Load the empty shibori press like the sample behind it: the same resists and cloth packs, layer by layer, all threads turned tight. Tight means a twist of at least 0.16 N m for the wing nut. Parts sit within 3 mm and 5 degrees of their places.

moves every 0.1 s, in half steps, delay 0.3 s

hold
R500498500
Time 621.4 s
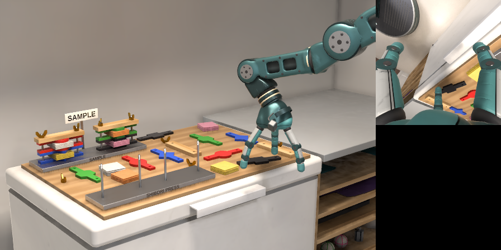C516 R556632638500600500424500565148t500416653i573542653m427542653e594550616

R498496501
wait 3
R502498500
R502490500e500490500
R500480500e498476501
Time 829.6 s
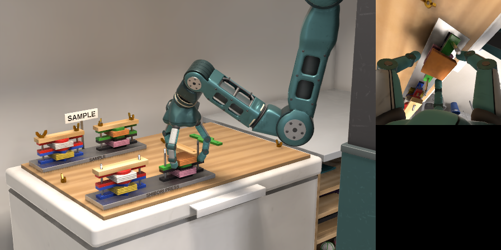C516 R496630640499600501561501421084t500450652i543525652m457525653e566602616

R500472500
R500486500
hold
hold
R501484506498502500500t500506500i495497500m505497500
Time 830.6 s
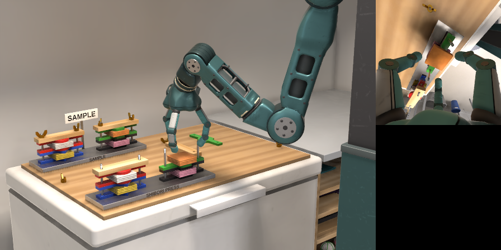C516 R496619641499600500559501419073t500455651i539522651m461522651e559601618

R528498634500564498500t500503499i495497497m505497497
R535500632500566498500t500507498i491495496m508495496
R537500628500566500500t500499498i502501498m498501498
R538500626502564500500t500499500i499499498m501499498
R533502629502564499500t500494501i506504500m494504500
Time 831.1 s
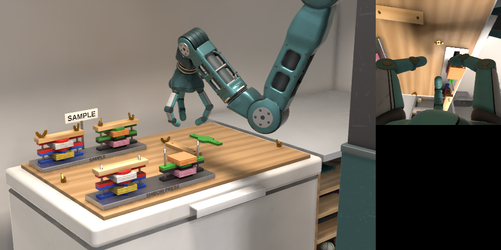C516 R500614672499600500513500401051t500465644i529517644m471517644e549596632

R529506630502564499500t500497500i504502500m496502500
R526520632502564500500t500499498
R523542627500562500500
R521568610500554498500
R517588586502542499500
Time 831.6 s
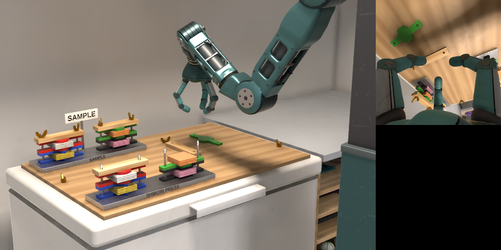C516 R509614702499600500461499408053t500464643i530517642m470517642e544589647

R508592551502526500500
R503578523502512500500
R498554508504504501500
R498528501
R498512500
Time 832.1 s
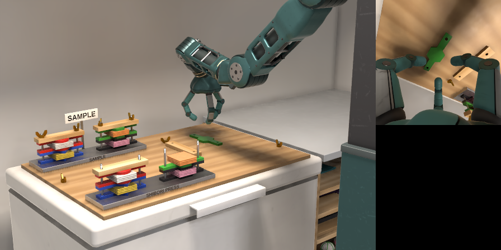C516 R514632728500600499426499432055t500464641i531518642m469518642e541576664

R499504498500500500500
hold
hold
hold
hold
